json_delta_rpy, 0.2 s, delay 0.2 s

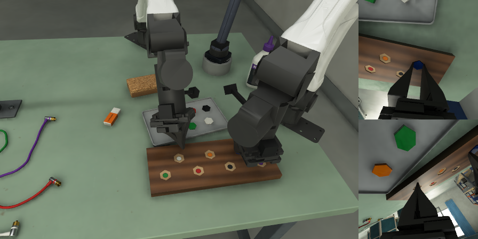R 360 158 29, 32 49 -81, -50 82 29, 0. L 269 264 28, 2 3 -100, -80 60 0, 22. Camera 650 377 492, -54 -44 -72, -67 74 4

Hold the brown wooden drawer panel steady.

{"left": {"position": {"x": -0.2, "y": 0.1, "z": -0.1}, "grip": 0.49}}
